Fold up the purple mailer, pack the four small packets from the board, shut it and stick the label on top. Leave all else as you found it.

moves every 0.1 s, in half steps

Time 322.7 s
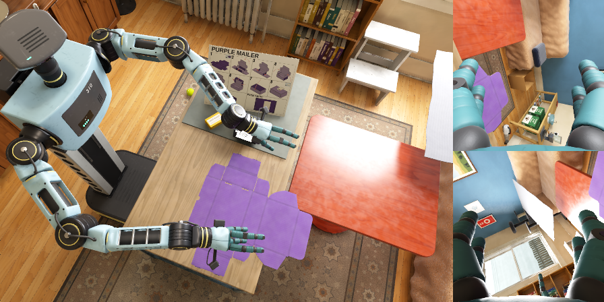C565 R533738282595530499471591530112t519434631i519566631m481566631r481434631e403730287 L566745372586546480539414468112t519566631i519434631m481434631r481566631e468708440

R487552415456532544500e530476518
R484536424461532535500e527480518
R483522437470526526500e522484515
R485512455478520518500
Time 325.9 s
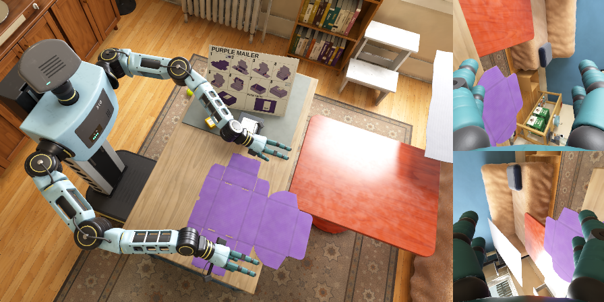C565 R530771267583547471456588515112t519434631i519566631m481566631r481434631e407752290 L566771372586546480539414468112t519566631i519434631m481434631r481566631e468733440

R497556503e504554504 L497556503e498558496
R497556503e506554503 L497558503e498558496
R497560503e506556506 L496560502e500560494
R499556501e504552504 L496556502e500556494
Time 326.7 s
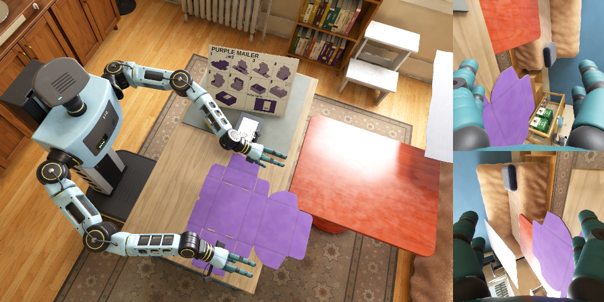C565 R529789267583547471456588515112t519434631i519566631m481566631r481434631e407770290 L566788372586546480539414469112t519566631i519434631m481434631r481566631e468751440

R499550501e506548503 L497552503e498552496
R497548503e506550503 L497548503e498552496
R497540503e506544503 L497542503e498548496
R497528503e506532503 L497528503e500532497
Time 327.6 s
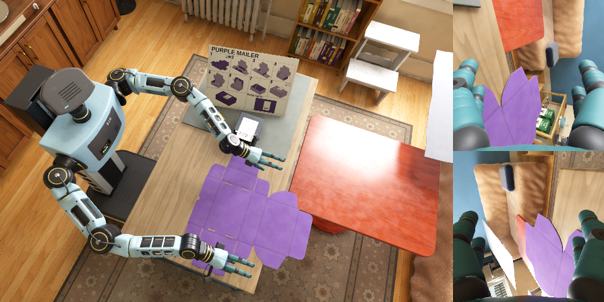C565 R529799267583547471456588515112t519434631i519566631m481566631r481434631e407780289 L566798373586546480539414469112t519566631i519434631m481434631r481566631e468761441

R499534501t500512500i500488500m500488500r500512500 L497534500t500488500i500512500m500512500r500488500
R499548501t500512500i500489500m500489500r500512500 L497548500499500499500t500488500i500512500m500512500r500488500
R497552500t500503500i500498500m500498500r500502500 L497552500t500497500i500502500m500502500r500498500
R496552502t500508501i500487502m500487502r500513502 L497552500t500492501i500513502m500513502r500487502
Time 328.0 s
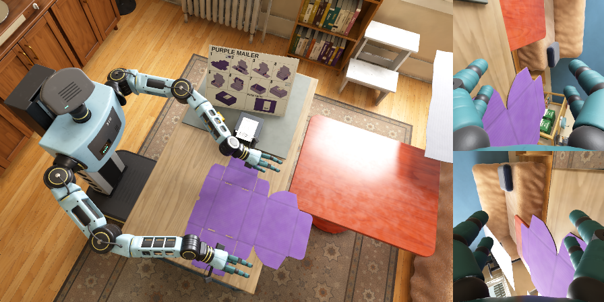C565 R530805267583547471455588515093t519446631i519555631m481555631r481445631e407783290 L566804372586546480539413469093t519554631i519445631m481445631r481555631e468764440

R496552502t500503500i500496500m500496500r500504500 L497552500t500497500i500504500m500504500r500496500
R494552503i500497499m500497499r500503499 L494554503t500489501i500517501m500516501r500483501
R493552504t500501499i500499499m500499499r500501499 L493552504t500501499i500499498m500499498r500501498
R489538506t500514500i500480500m500480500r500520500 L487540507t500491500i500512500m500512500r500488500
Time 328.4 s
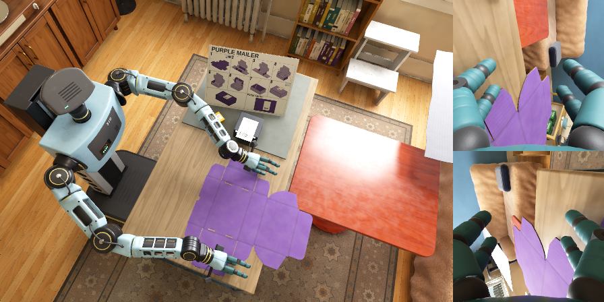C565 R529813267583547471456588515085t519450631i519550632m481550632r481450632e407786291 L565812372587546480539413469075t519547632i519456632m481455632r481544632e467769439

R480522509t500499500i500501500m500501500r500499500 L480522509t500504499i500493499m500494499r500507499
R465508514502500504500i500504499m500504499r500496499 L464510515502498504500
R447504521503500508500 L448504520503498508500
R436504524505500513500 L437504526505498513500m500493499
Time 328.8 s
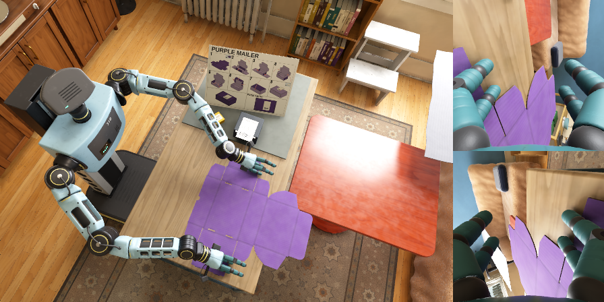C565 R526815268583548471455588516080t519451632i519546632m481546632r481453632e402788288 L562815373586547480539414469082t519549631i519452632m481455632r481548632e468768443

R430506527506500517500i500505499m500506499 L433506527506498517500m500492499
R427508527506500520500i500505499m500506499 L430506527506498520500m500491499e501464545
R422508530508500521500i500506499 L426508529508496521500m500490498
R416510530508500524500i500507499m500507499 L419508533509496522500m500489498
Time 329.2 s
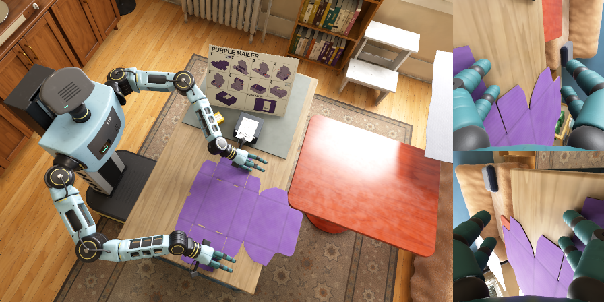C565 R513815273578556473447583519083t519449631i519548631m481547631r481449631e394788282 L550815378582555483548419467085t519551631i519449631m481454632r481551631e469763451

R410512533509500525500i500508499m500508499 L413510533509496525500m500488498
R406512535511500527500 L409510535509496525500m500487498
R402514536511500527500i500509499m500509499 L406512538511496527500m500486498
R398514538511500529500i500509499m500510499 L403512538509496528500m500485497
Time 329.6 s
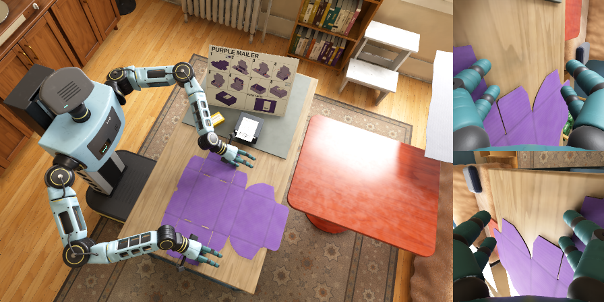C565 R499816278570567475437574523083t519449631i519548631m481548631r481449631e385786278 L536816383574566487558427465086t519551631i519449631m481454632r481551631e468759459

R396516539511500529500i500510498m500510498e450474477 L401514541508496530500m500484497e491478541
R396516539509500531500m500511498 L399516542505496532500m500483497e490482543
R396518539511500529500i500511498 L401516544502496532500m500482497e487484548
R393518539511500529500m500511498 L402518545498496534500m500481496e486490550
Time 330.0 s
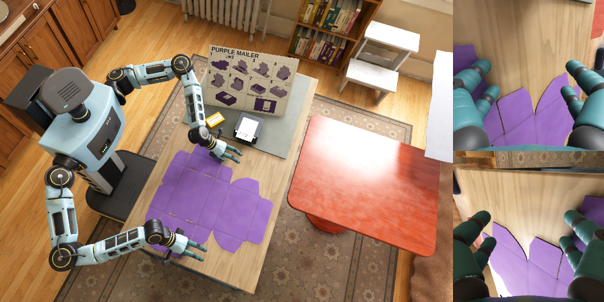C565 R482817284559578479427563526084t519449631i519549631m481548631r481449631e377782274 L520817390563577490570438465086t519551631i519449631m481454631r481551631e466757467

R395520538511500529500i500511499m500512498 L402518545497498533500m500480496
R398520538511500529500 L403520543497498533500m500480496
R402520536509500528500i500512498m500513497 L405520542498498531500m500479496
R405522536511500527500 L410520539498500531500
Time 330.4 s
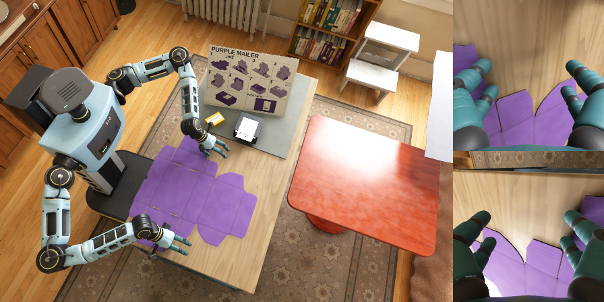C565 R466818290547586483419550529084t519449631i519549631m481550631r481449631e369778272 L505818396549586488580450468085t519551631i519450632m481452631r481551631e463756476

R409522535509500525500i500512498 L415522538498500528500m500479495
R415522532509500522500i500512498 L420520535499500527500m500479495
R420520529508500521500m500511498 L424520530502500524500m500479495
R429520526508500518500i500513497 L431520526505502518500i500498499
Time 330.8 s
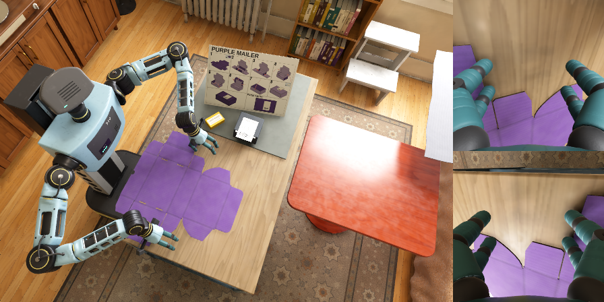C565 R452820295536592487413538532085t519449631i519550631m481552630r481449631e363776271 L492820402536592487587462469084t519551631i519451632m481447630r481551631e460757483

R440518523506500517500 L441518521506502514500e492496514
R457516517m500508499 L458516515504502510500i500497499
R476512508i500511498 L478512509m500485497
R496492502 L494494503
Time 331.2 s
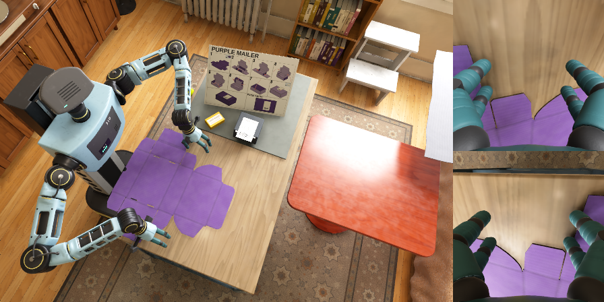C565 R445821297529595489411531533090t519449631i519555630m481554630r481449631e360774271 L484821404529595489589469468086t519551631i519449631m481444630r481551631e459757485

R507468498i500506499m500506499 L506468497m500488497
R504428498i500503500m500503500 L504428498i500500501m500493498
R494400503i500493501m500494501 L496400502m500508502
R489416506i500491502m500492502 L490416504i500501500m500514503
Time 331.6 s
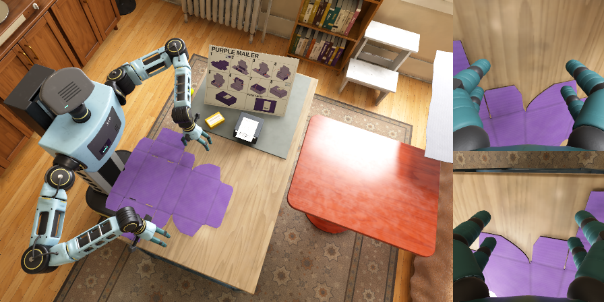C565 R445812297529595489411531533095t519449631i519560630m481559630r481449631e361773271 L485812404529595489589469467086t519551631i519448631m481435628r481551631e458754486

R492450506i500491501 L490450504m500514503
Ri500495501 L496482502
Rm500498500
hold
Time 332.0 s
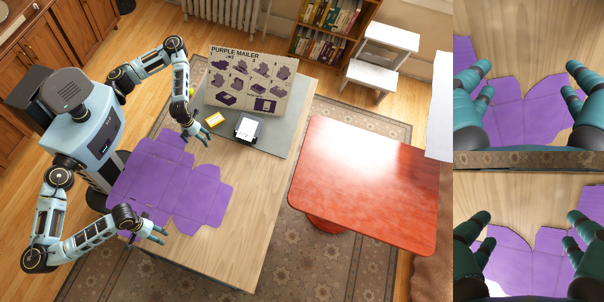C565 R444806298529595489411531532087t519449631i519552631m481552631r481449631e361772271 L484806404529595489589469467085t519551631i519449631m481448631r481551631e457752486

Ri500499500
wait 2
R500502500 L500502500
hold
R500502500 L500502500
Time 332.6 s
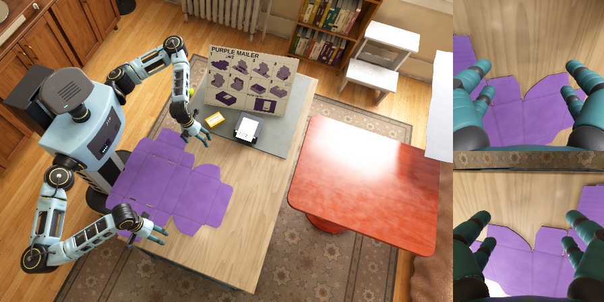C565 R445806298529595489411531532086t519449631i519551631m481551631r481449631e361772271 L484806404529595489589469467085t519551631i519449631m481448631r481551631e457752486

hold
hold
B497499502
B489494506
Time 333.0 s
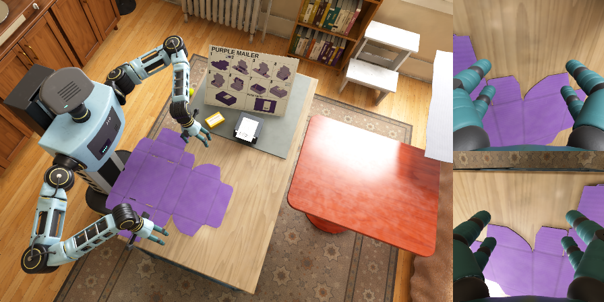C565 R445806298529595490410531532086t519449631i519551631m481551631r481449631e361772271 L484806405529595489589469468085t519551631i519449631m481448631r481551631e457752486

B478488513
B467482520
B458477526
B450471532
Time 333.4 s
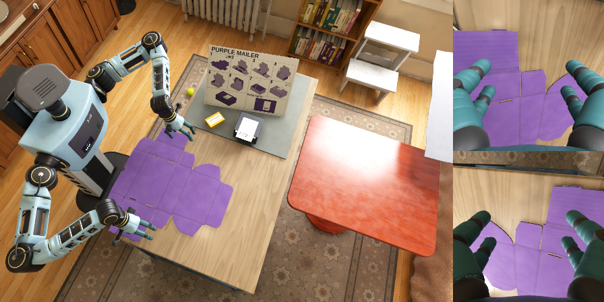C565 R433804301531595490409532527086t519449631i519551631m481551631r481449631e354772269 L466804410531595490590468472085t519551631i519449631m481448631r481551631e439752487

B446468533
B445468534
R510502504 B445469533
B448471531
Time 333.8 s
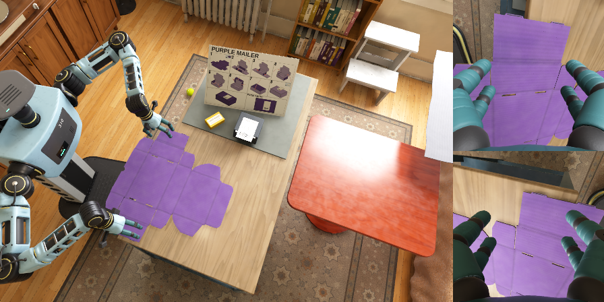C565 R416806302530595494406531517086t519449631i519551631m481551631r481449631e344773263 L438806414531595494593469483085t519551631i519449631m481448631r481551631e404752488

B453474528
B461478524
B470483518
B481490512
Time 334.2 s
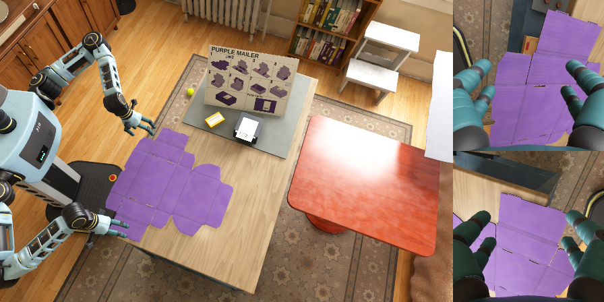C565 R406806301531595496406531511086t519449631i519551631m481551631r481449631e335773258 L420805414531595496594468488085t519551631i519449631m481448631r481551631e378752486

hold
hold
hold
hold
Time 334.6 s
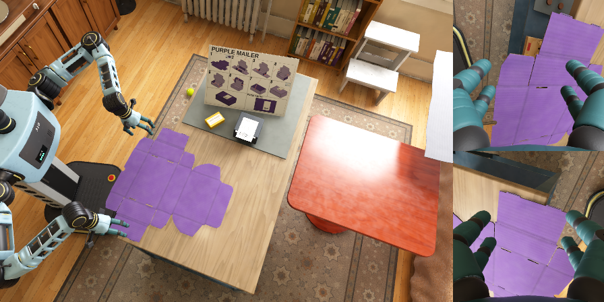C565 R406806302530595496405531511086t519449631i519551631m481551631r481449631e334773258 L419806415531595496594469489085t519551631i519449631m481448631r481551631e376752487

hold
hold
hold
hold
